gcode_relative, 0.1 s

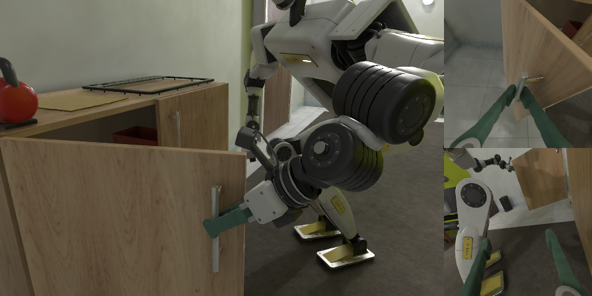R 276 -276 314, 25 96 -15, 93 -28 -22, 124. L 697 582 584, 48 -60 -64, -78 -63 0, 11. Camera 824 1046 882, -27 -91 -32, -96 28 0

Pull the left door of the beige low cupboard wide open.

T2 G91 G1 X5.5 Y6.9 Z0.0 A0.0 B0.0 C0.0 S0.0
